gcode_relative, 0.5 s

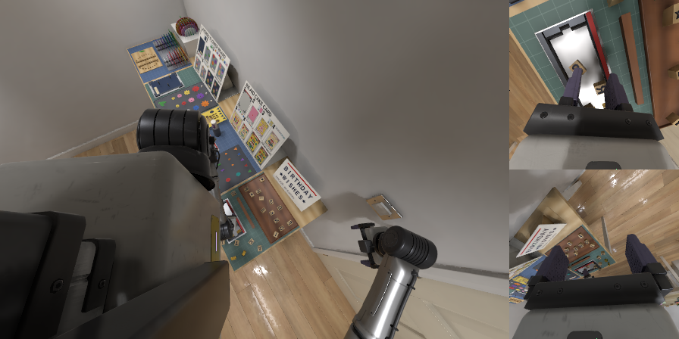R 517 8 1169, 0 0 -100, 0 -100 0, 94. L 41 167 885, 3 42 -91, 100 -7 0, 39. Base. Head 85 68. Camera 165 57 1776, 3 37 -93, 100 -9 0

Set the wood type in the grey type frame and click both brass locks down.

T2 G91 G1 X-21.4 Y15.9 Z-6.6 A0.4 B0.2 C-34.3 S39.0
